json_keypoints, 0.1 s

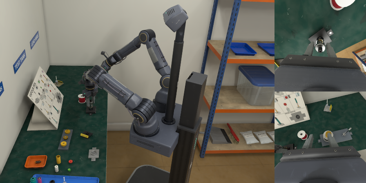R 665 -228 194, 70 28 -66, 36 -93 -1, 50. L 565 2 65, 0 0 -100, -17 -99 0, 42. Base. Camera -421 1386 1159, 35 -79 -50, -90 -44 5
{"right": {"points": [581.3, -261.4, 273.0, 652.3, -195.8, 193.8, 677.7, -260.8, 193.5]}, "left": {"points": [565.4, 1.8, 184.9, 560.1, -28.9, 65.0, 570.3, 32.2, 64.9]}, "base": [0.0, 0.0, 0.000]}

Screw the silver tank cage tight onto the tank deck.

{"right": {"points": [581.3, -261.7, 272.9, 652.3, -196.0, 193.8, 677.7, -261.0, 193.4]}, "left": {"points": [566.0, 1.5, 185.0, 574.7, -28.1, 65.0, 556.6, 31.0, 65.0]}, "base": [-0.1, 0.0, 0.000]}
